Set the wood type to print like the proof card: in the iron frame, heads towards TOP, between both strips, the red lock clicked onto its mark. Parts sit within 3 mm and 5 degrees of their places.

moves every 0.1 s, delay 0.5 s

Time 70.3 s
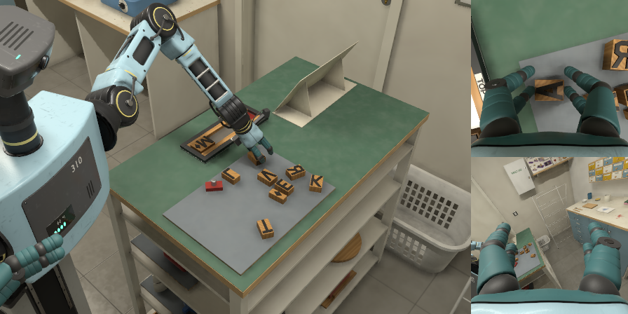C542 R453625326589510545539534414112t519434631i519566631m481566631r481434631e386693301 L520752540540588524552500415043t518530631i519470631m481468631r481532631e449645537

L499493500m500503500
L499483500
L498474500m500504499r500496499
L497468501500497500500
L496467503500492499500
L492474505500484499500
L489483508499475499500
L485492511499465499500m500505499r500496499
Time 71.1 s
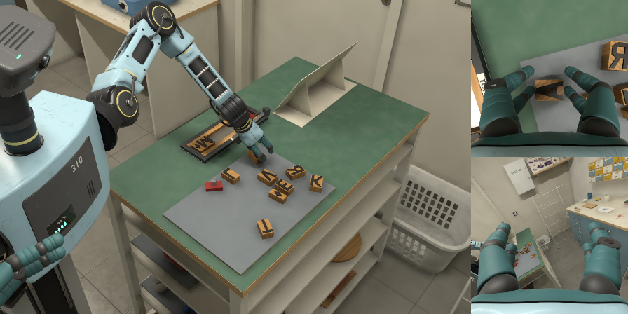C542 R453625327589510545539534414112t519434631i519566631m481566631r481434631e386693301 L520749540540588524552500415044t518530631i519470631m481468631r481532631e448644537

L481497514499457499500m500505500r500495500
L478499515499451499500
L477499515499447499500
L476499515499445498500
L475499514500444498500
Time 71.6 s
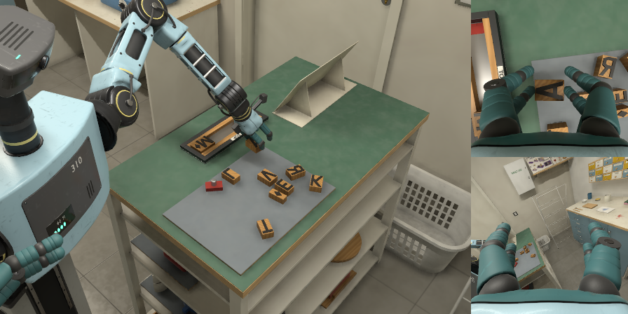C542 R453625326589510545539534414112t519434631i519566631m481566631r481434631e386693301 L517739542536588531567499425044t518530631i519470631m481469631r481532631e444637535

L474500514500444499500r500494499
L475500513501444499500
L475500512501444499500m500506499
L475500511501444499500
L476499511501444499500
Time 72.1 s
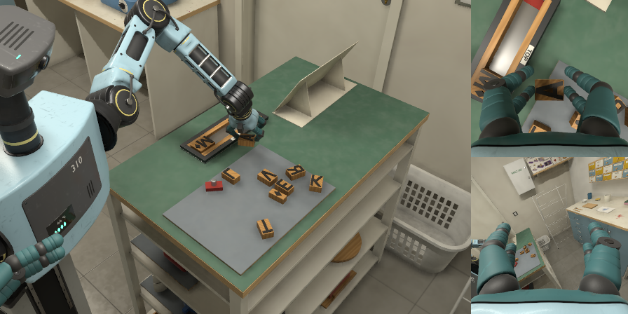C542 R453625326589510545539534414112t519434631i519566631m481566631r481434631e386693301 L509739548512588545598496482044t518530631i519469631m481469631r481531631e445640536

L476499510501444499500
L477499509501444499500
L478499509502444499500e503511502
L479500509502445500500r500494498
L480500509502445500500m500507498
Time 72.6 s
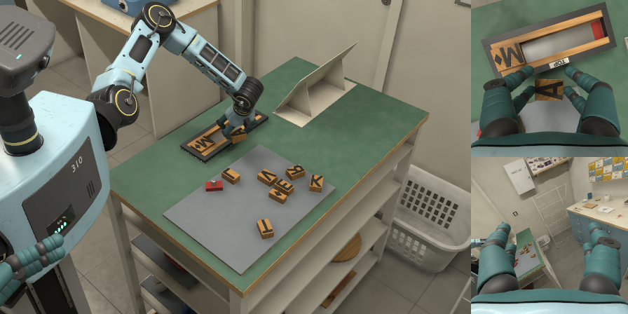C542 R453625327589510545539534414112t519434631i519566631m481566631r481434631e386693301 L499739553480588542584494553044t518530631i519469631m481469631r481531631e448645537

L480500509502445500500
L481500509502445500500r500493499
L482501510502446500500
L483503510501448501500
L486506509501453501500
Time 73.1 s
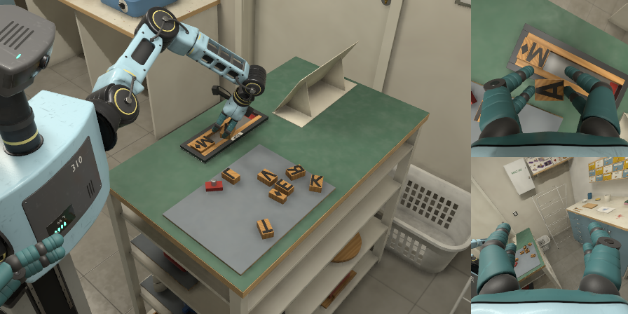C542 R453625327589510545539534414112t519434631i519566631m481566631r481434631e386693302 L490739556457588519526491596044t518530631i519469631m481469631r481531631e450648537

L488509508501460501500m500507499
L492511506501470500500
L494510504501479500500
L496508502r500492499
hold
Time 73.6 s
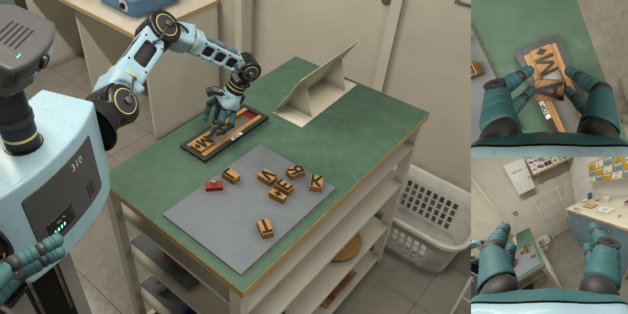C542 R453625327589510545539534414112t519434631i519566631m481566631r481434631e386693302 L483740559454588487455489589044t518530631i519469631m481469631r481531631e451650537

hold
Lm500507499
Lm500507500r500492500
hold
hold
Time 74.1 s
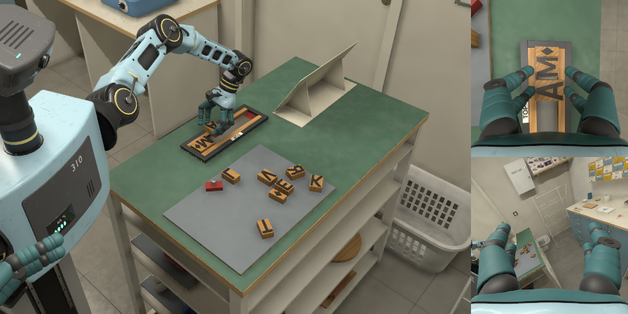C542 R453625327589510545539534414112t519434631i519566631m481566631r481434631e386693302 L481744561460588473428488568044t518530631i519469631m481469631r481531631e452653538

Lm500508499r500492499
hold
L499501500m500509499
L499503500
L499508500501499500500r500492498
L499512500
L499514499m500509498
L500512499
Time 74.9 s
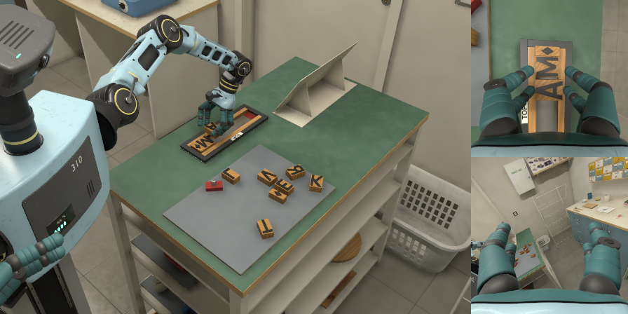C542 R453625327589510545539534414112t519434631i519566631m481566631r481434631e386693302 L481744561460588473427488568044t518530631i519469631m481468632r481531632e452653538

L501508498
L501504498m500509498
L501502498500500499500
L500501499499500498500
L498503500496500495500
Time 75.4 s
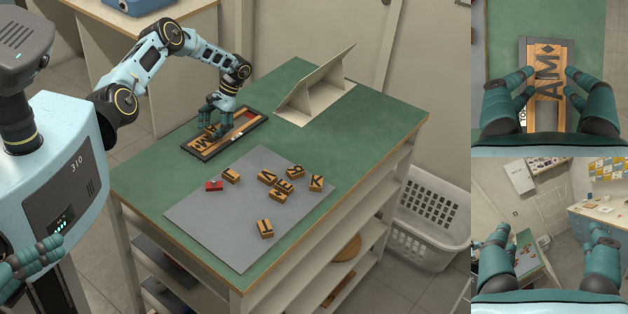C542 R453625327589510545539534414112t519434631i519566631m481566631r481434631e386693302 L481748561460588473427487567044t518530631i519469631m481469632r481531631e453655537

L496505502494500493500r500491498
L495506502493501492500
L495505501495501494500r500490498
L495503500497500496500
L495502498
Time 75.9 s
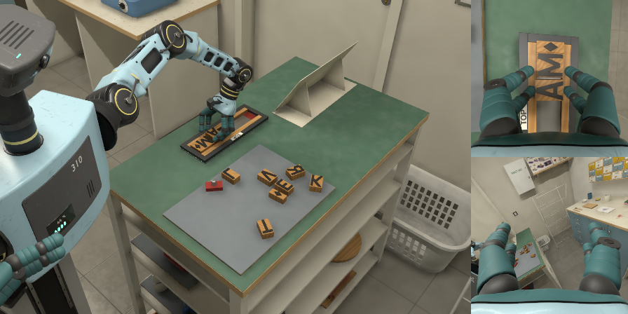C542 R453625327589510545539534414112t519434631i519566631m481566631r481434631e386693302 L481750560461588473427488567044t518530631i519469631m481470631r481531631e454657537

L496501498499500499500
Lr500490498
hold
hold
Lt500503500i500498500m500506499r500493499
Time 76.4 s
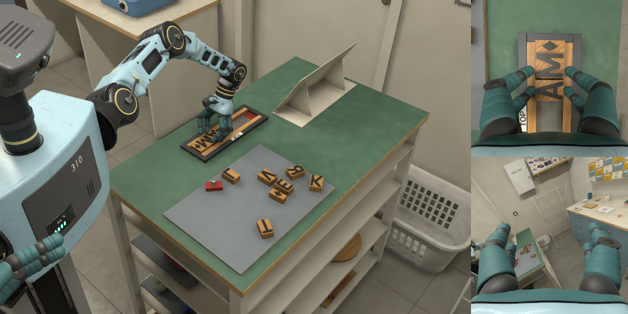C542 R453625327589510545539534414112t519434631i519566631m481566631r481434631e386693302 L480752561468589467426499568044t518530631i519469631m481469631r481531631e453657537

Lt500515500i500486500m500493500r500506500
Lt500518500i500483500m500486500r500512500
Li500485500m500484500r500515500
Lm500484500r500516500
Lm500488500r500512500
Lm500491500r500509500
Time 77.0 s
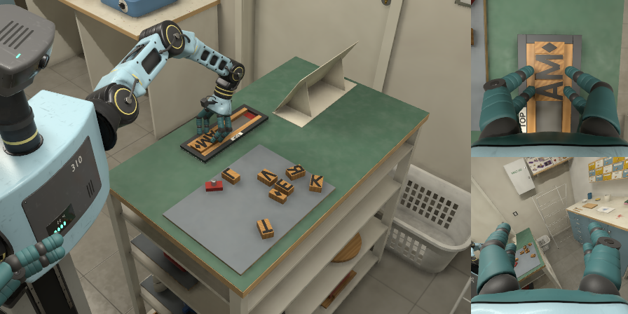C542 R453625327589510545539534414112t519434631i519566631m481566631r481434631e386693302 L480752561469589466426500568047t518531631i519469631m481469631r481531631e453656538

Lr500506500
hold
Lm500499500
L499499500m500503500r500501500
L499497500m500505500r500497500
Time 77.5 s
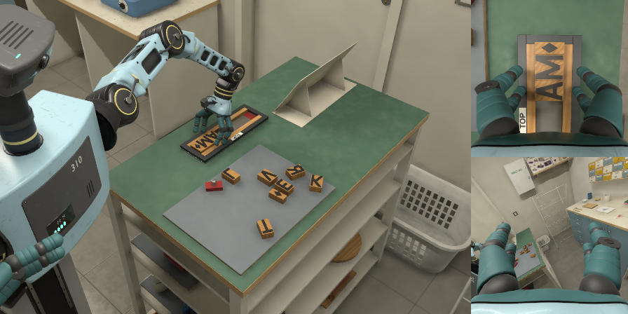C542 R453625327589510545539534414112t519434631i519566631m481566631r481434631e386693302 L480752560469589466426500568079t518548631i519452631m481451631r481548631e453657538

L499495500r500496500
L498486500
L499477499e488487502
L501469497500502500500
L505466495500506500500
L513471490500513500500
L523480484500522500500
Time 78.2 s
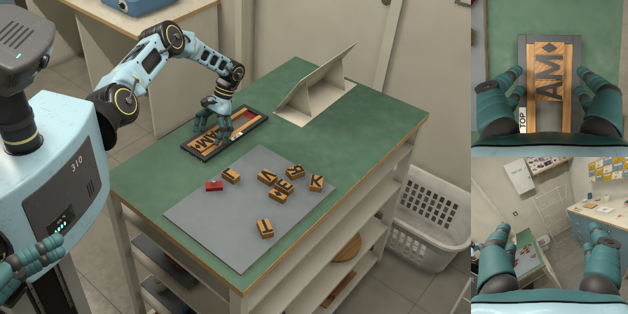C542 R453625327589510545539534414112t519434631i519566631m481566631r481434631e386693302 L480752560468589466427500568080t518548631i519452631m481450631r481550631e453656538

L535489477500532500500
L545495471499541500500
L553498467499547500500
L557499464500551500500
L560500463500553500500
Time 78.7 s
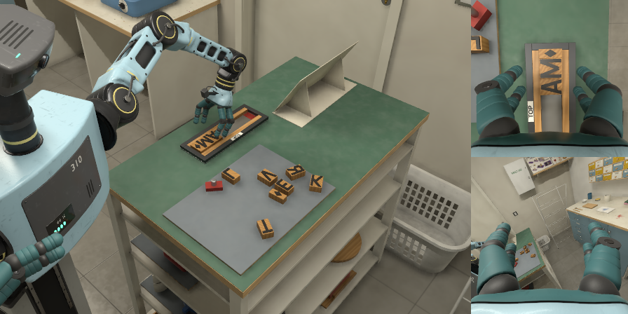C542 R453624327589510545539534414112t519434631i519566631m481566631r481434631e386693302 L481742559467589468430500571080t518548631i519452631m481452631r481549631e449651538

L562500462501554500500
L563500462500555500500
L564499461501555499500
L564500461500554499500
L563502461501553499500
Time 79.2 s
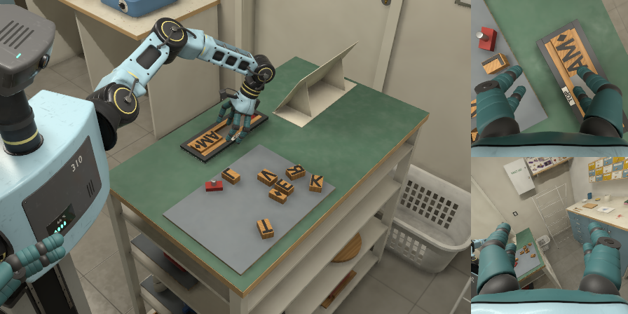C542 R453625327589510544539534414112t519434631i519566631m481566631r481434631e386693302 L498739550455588488475500597080t518548631i519452631m481452631r481548631e456657536

L558505464501549500500
L551508468501543500500e530514468
L539509475501534499500e521509476
L528509483501525499500
L516508490501515499500
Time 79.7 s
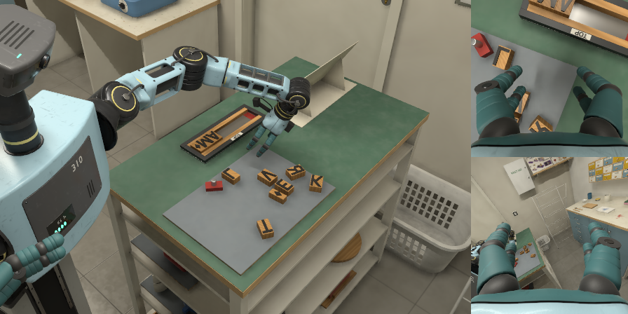C542 R453625327589510544539534414112t519434631i519566631m481566631r481434631e386693302 L522739536458588521546501589080t518548631i519452631m481452631r481548631e470673528

L508506495500508499500
hold
hold
hold
hold
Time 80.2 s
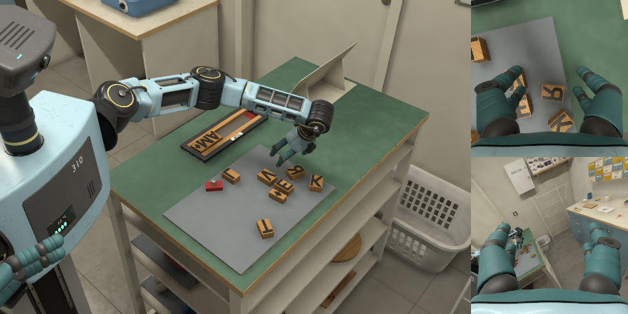C542 R453625326589510545539534414112t519434631i519566631m481566631r481434631e386693302 L541742525475588540585501553080t518548631i519452631m481452631r481548631e481679517

L499503500t500497500i500503500m500502500r500497500
L499507500t500487500i500512500m500512500r500488500
L499515500500501500500i500512500r500488500
L499522500t500488500i500512500m500512500r500488500
L499522500t500495500i500505500m500510500r500494500
L499518500t500495500i500505500m500505500r500495500
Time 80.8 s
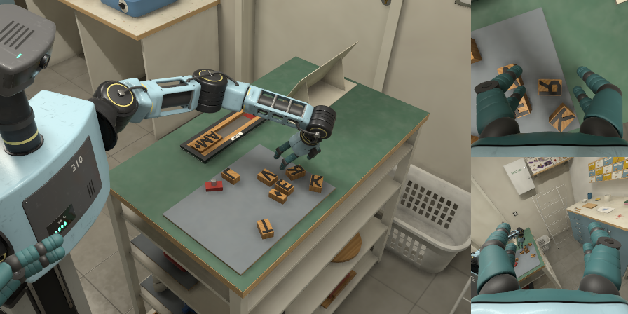C542 R453625326589510545539534414112t519434631i519566631m481566631r481434631e386693302 L544744524478588541588500547080t518548631i519452631m481452631r481548631e482680516

L499510500i500505500m500505500r500495500
Lt500493499i500511498m500510498r500489498
Lt500499500i500503500m500502500r500497500
Lt500493499i500510498m500511498r500489498
Lt500502500i500498500m500501500r500499500
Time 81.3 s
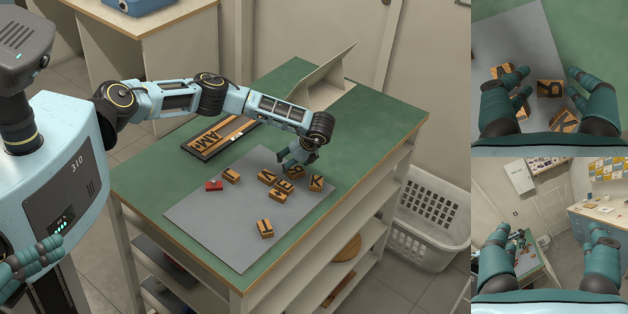C542 R453625326589510545539534414112t519434631i519566631m481566631r481434631e386693302 L544749524478588542589500546053t518534631i519465631m481465631r481536631e483682514

Li500497500r500498500
Lt500504501i500495501
L499499500m500501500
L499497500r500497500
L499493500
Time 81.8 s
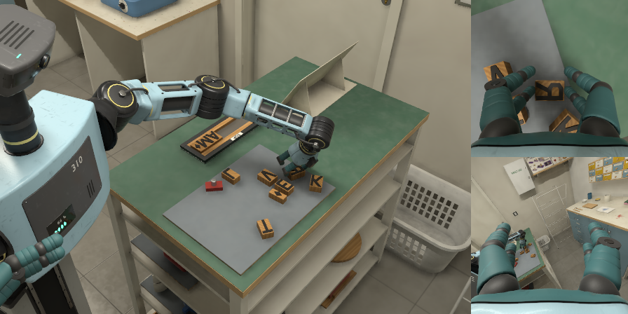C542 R453625326589510545539534414112t519434631i519566631m481566631r481434631e386693302 L544752524478588542589500546040t518529631i519472630m481469631r481532631e483683513

L499483500r500496500
L498474501m500502500
L494468504500502500500r500496500
L490467509500506500500m500503500
L481474518500512501500
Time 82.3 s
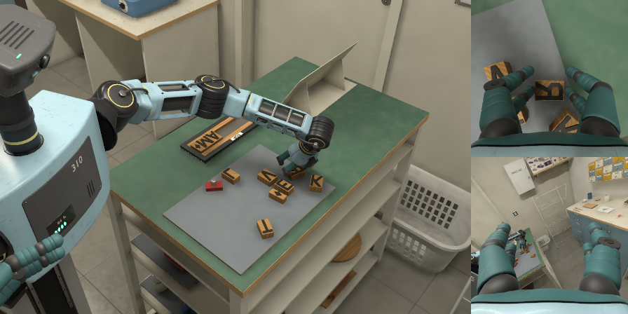C542 R453625326589510545539534414112t519434631i519566631m481566631r481434631e386693302 L544752524478588542589500546045t518531631i519470631m481468631r481532631e483683513

L471483527499518502500m500504500
L459491539499526503500
L449496547499532504500m500505499
L441498553500537505500r500496499
L437498555500540505500m500505499
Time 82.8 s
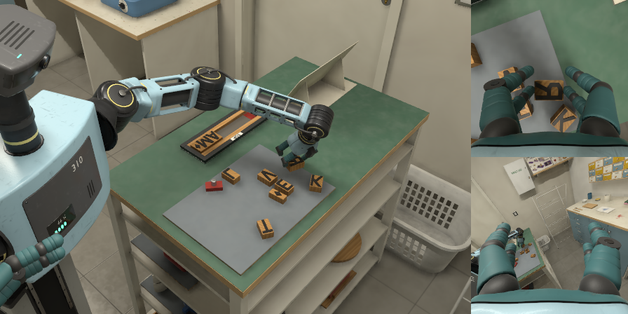C542 R453625326589510545539534414112t519434631i519566631m481566631r481434631e386693302 L543742525480588542590499543045t518531631i519469631m481468631r481531631e481679517

L435499556500541505500m500505499e436434519
L434499555500541505500e438437509
L435501554500540505500r500495499e442445501
L437503552500538505500m500505499
L443506547501535504500
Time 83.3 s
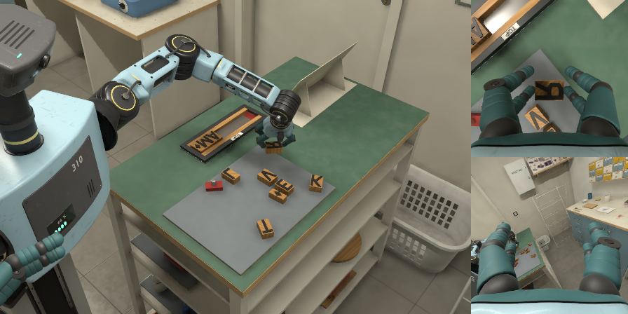C542 R453624327589510545539534414112t519434631i519566631m481566631r481434631e386693302 L527739541494588547600503507045t518531631i519469631m481468631r481531631e464665533

L451509539501530503500
L463510529501522502500
L475510520501515501500m500506499
L485508511500509501500r500494499
L492506506
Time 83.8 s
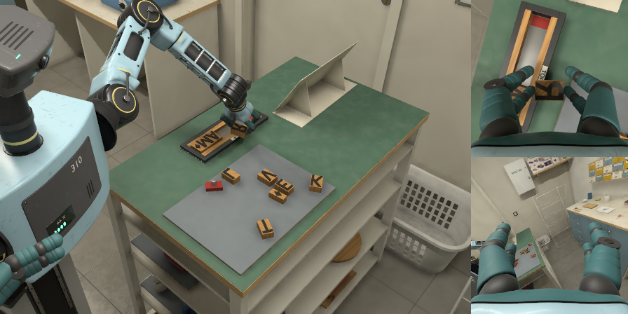C542 R453625326589510545539534414112t519434631i519566631m481566631r481434631e386693302 L503740562514588546588510454045t518531631i519469631m481469631r481531631e441642537

hold
hold
hold
hold
L500501499
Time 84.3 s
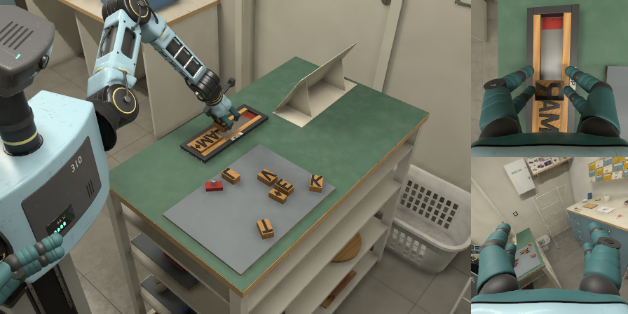C542 R453624327589510545539534414112t519434631i519566631m481566631r481434631e386693302 L492744572524588542573512433045t518531631i519469631m481469631r481531631e433635536

L500504499m500507499r500493499
L500509499500500501500
L501513499
L501514499
L501511499
L501507498
L501503498
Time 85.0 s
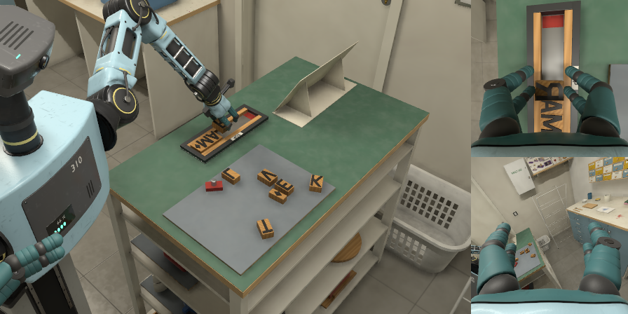C542 R453625327589510545539534414112t519434631i519566631m481566631r481434631e386693302 L491745572524588542573512432045t518531631i519469631m481469631r481531631e434636536

L500502498499500499500
L499502500498500498500r500492499
L498504501495500495500m500508499
L497505502493500493500
L495505502493500493500
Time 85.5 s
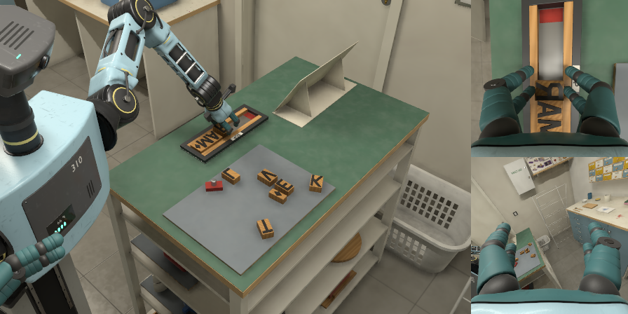C542 R453625327589510545539534414112t519434631i519566631m481566631r481434631e386693302 L492750572523588541573513432045t518531631i519469631m481469631r481531631e436639537

L495504500495500494500
L495502499
L496501498m500509499
hold
hold
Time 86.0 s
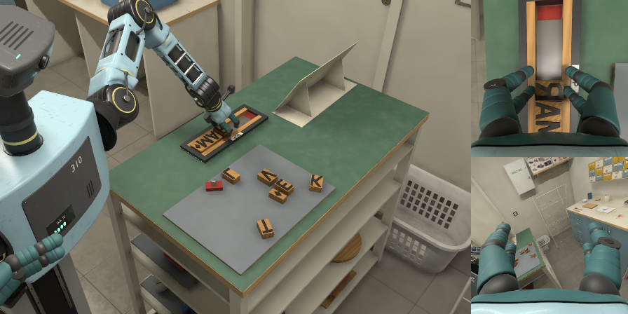C542 R453625327589510545539534414112t519434631i519566631m481566631r481434631e386693302 L492751572526589538573507432045t518531631i519469631m481469631r481531631e436640537

hold
Lm500509499
hold
Lm500510499
Lt500506500i500494500m500504499r500499500
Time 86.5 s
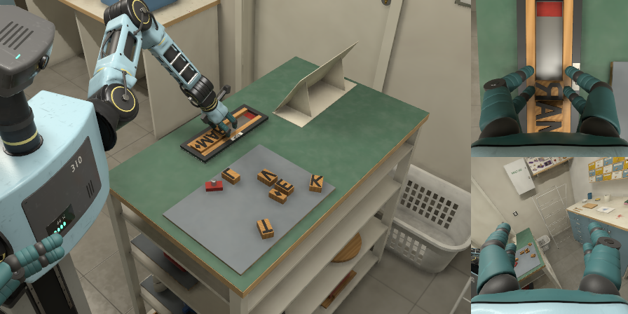C542 R453625327589510545539534414112t519434631i519566631m481566631r481434631e386693302 L491752572531589534573500432045t518531631i519469631m481469631r481531631e433640538

Lt500517499i500483500m500490500r500513500
L498500499t500516500i500483500m500486500r500516500
Lm500484500r500518500
L499500500m500487499r500516499
Lm500493499r500507499
Lr500502500
Lm500499500r500498500
L499499500m500501500
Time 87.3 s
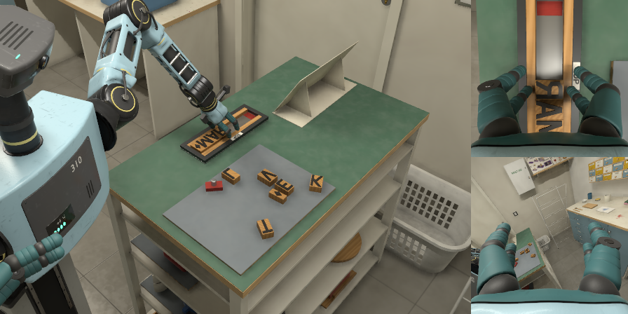C542 R453625327589510545539534414112t519434631i519566631m481566631r481434631e386693302 L490752572531589534573501432074t518546631i519456631m481460632r481541631e433640538

L499497500
L499493500m500501500
L499484500
L500474499
L505467495500502499500
L510465490500504499500
L521472481500509499500
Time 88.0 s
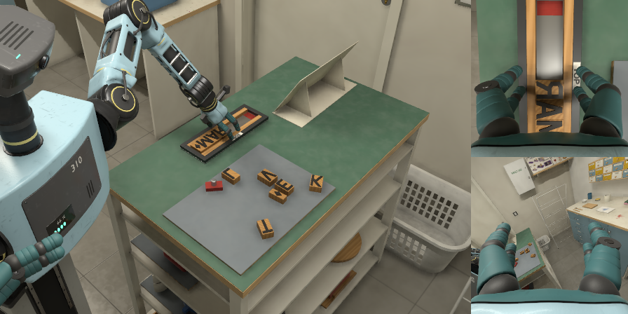C542 R453625327589510545539534414112t519434631i519566631m481566631r481434631e386693302 L490752572531589534573501432079t518547631i519452631m481452631r481549631e433640538

L532482471501514499500
L546491460501520498500
L556496451502524497500
L564498444502527497500
L568498440502529496500
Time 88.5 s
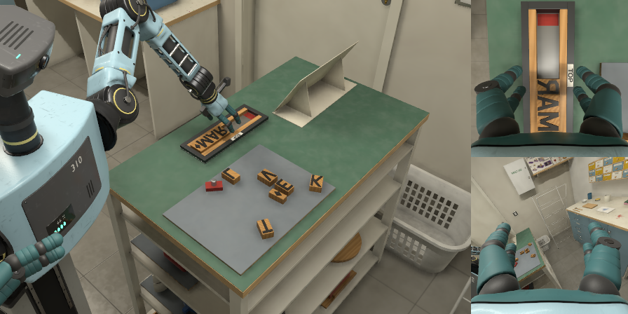C542 R453624327589510544539534414112t519434631i519566631m481566631r481434631e386693302 L491743571532589534572501431079t518547631i519452631m481452631r481549631e433632534

L570498438501530496500
L570498437501531495500
L570499437500531495500
L570499437500531495500
L568500439500530495500
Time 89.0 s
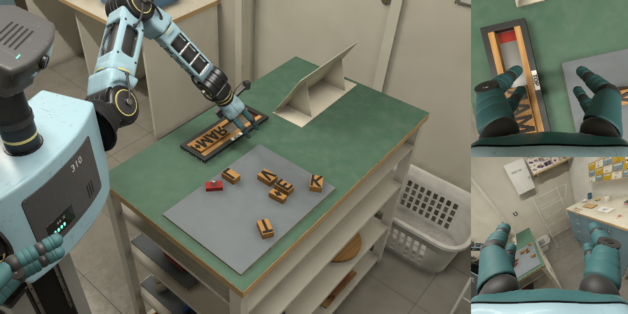C542 R453625327589510545539534414112t519434631i519566631m481566631r481434631e386693302 L509739556541587526553501415079t518547631i519452631m481452631r481549631e437632534

L566502441499529495500
L558506448499526496500
L550509455499522496500
L537510466499517497500
L525510477499511497500
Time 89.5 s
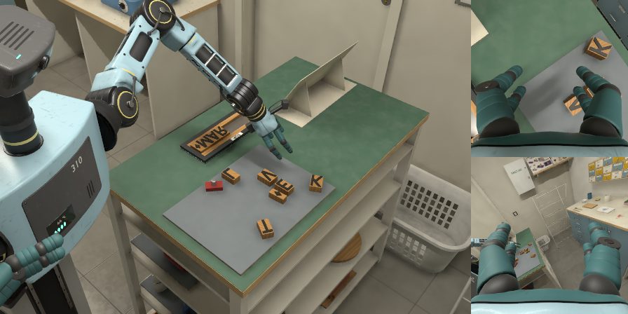C542 R453625326589510545539534414112t519434631i519566631m481566631r481434631e386693302 L536738532552585509515501401079t518547631i519452631m481452631r481549631e450642535

L514508487500507498500
L507505494500503498500
hold
hold
hold
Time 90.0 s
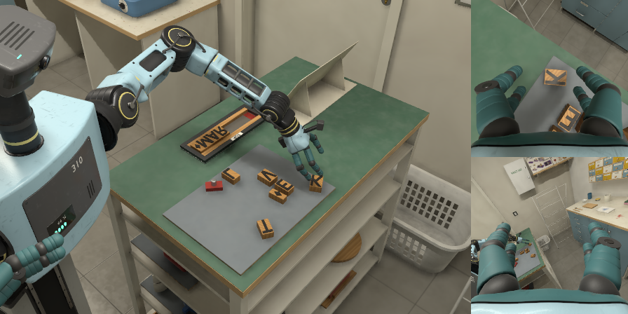C542 R453625327589510545539534414112t519434631i519566631m481566631r481434631e386693302 L559741511555583490482500402079t518547631i519452631m481452631r481549631e461662534

hold
L499503500t500495500i500506500m500507500r500493500
L499507499t500489500i500513500m500513500r500487500
L500515499t500489500m500513500r500487500
L500522499t500489500i500512500m500512500r500488500
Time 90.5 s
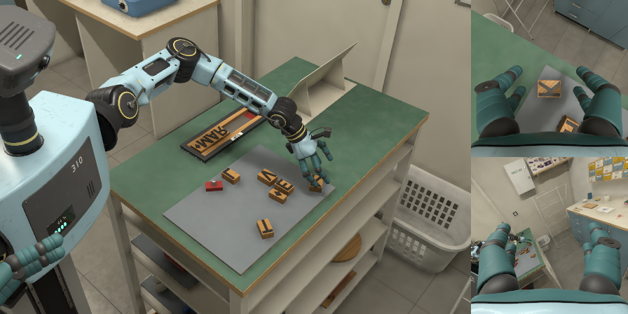C542 R453625327589510545539534414112t519434631i519566631m481566631r481434631e386693302 L563743508556582486476500403079t518547631i519452631m481452631r481549631e464667533

L500522500t500497500i500505500m500506500r500494500
L499518500t500487497i500520496m500520496r500480496
Lt500496499i500505499m500505499r500495499
L499504500t500490498i500514497m500514497r500486497
Lt500503501i500494502m500499501r500500501
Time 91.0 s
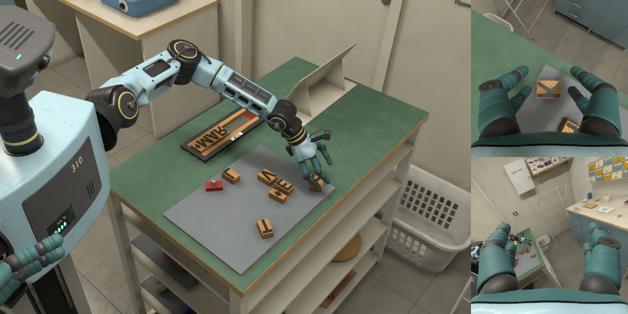C542 R453625326589510545539534414112t519434631i519566631m481566631r481434631e386693302 L563746508556582486476500403059t518537631i519463631m481463631r481538631e464669533

hold
hold
Lr500499501
hold
Lm500502500r500498500
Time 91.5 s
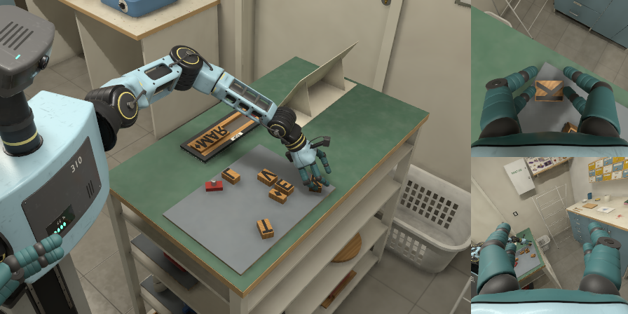C542 R453625326589510545539534414112t519434631i519566631m481566631r481434631e386693302 L563751508556582487476500403034t518526630i519477629m481470630r481530630e465672532

L499496500
L499493500m500503500
L499483500r500497499
L498474501m500503500
L494467505500498500500m500503500
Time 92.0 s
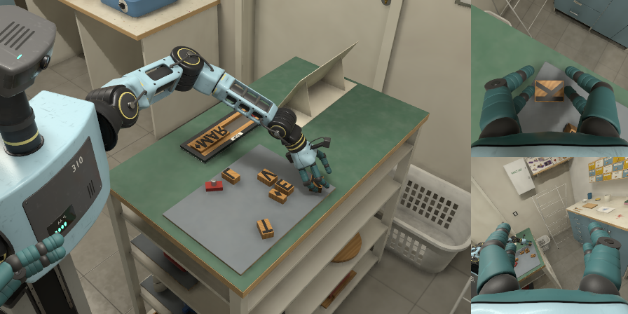C542 R453625327589510545539534414112t519434631i519566631m481566631r481434631e386693302 L563752508556582486477500403045t518531631i519470631m481468631r481532632e465673531

L489467510499496500500m500504500r500497500
L480474520499491500500
L470483531498487501500r500496500
L458491545498481501500m500504499
L448496555497476501500e474447503
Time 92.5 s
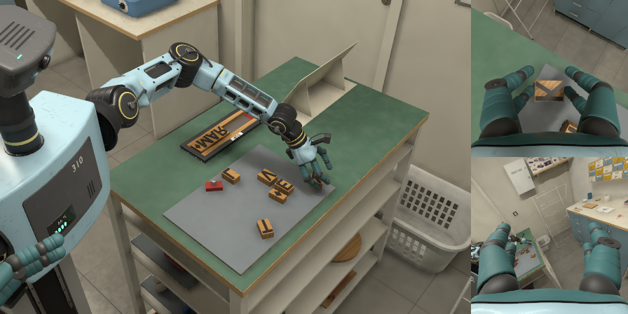C542 R453625327589510545539534414112t519434631i519566631m481566631r481434631e386693302 L563747508556582487477500403045t518531631i519469631m481468631r481532631e465671532

L440498563497473500500e471451501
L436499567496471500500m500504499r500495499e467459501
L433500569496470500500e461470503
L431500570496469500500m500505499
L431501570496469500500r500495499
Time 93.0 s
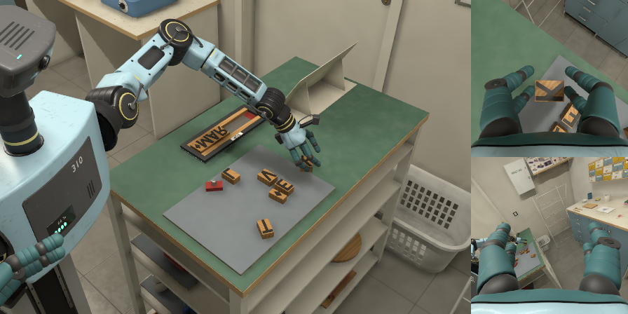C542 R453625327589510545539534414112t519434631i519566631m481566631r481434631e386693302 L554739519557582494492499400045t518531631i519469631m481469632r481532632e459656535

L431502570496469499500
L432503569497470499500
L434505565497471499500
L440509558498473499500r500494499
L449511550498477499500m500506499
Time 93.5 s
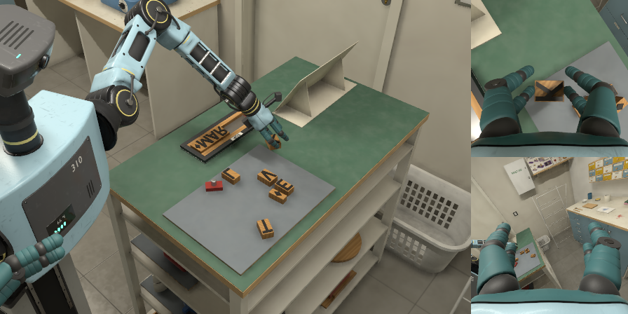C542 R453625327589510545539534414112t519434631i519566631m481566631r481434631e386693302 L530738545557581512530494405045t518531631i519469631m481469631r481531631e446640536

L462513537499483499500
L473512526499488500500
L485509514500493500500
L492505507
hold
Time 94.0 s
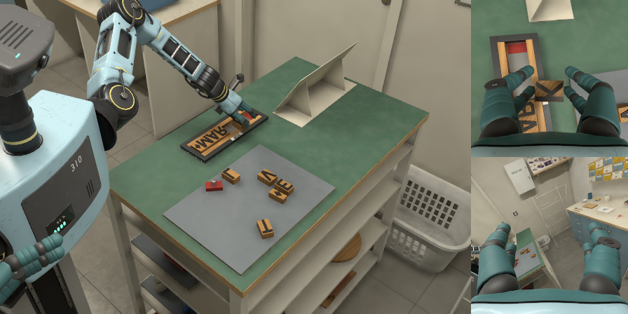C542 R453625327589510545539534414112t519434631i519566631m481566631r481434631e386693302 L505740570550581529563489423045t518531631i519469631m481469631r481531631e429639537

hold
Lm500507499
Lr500493498
hold
hold
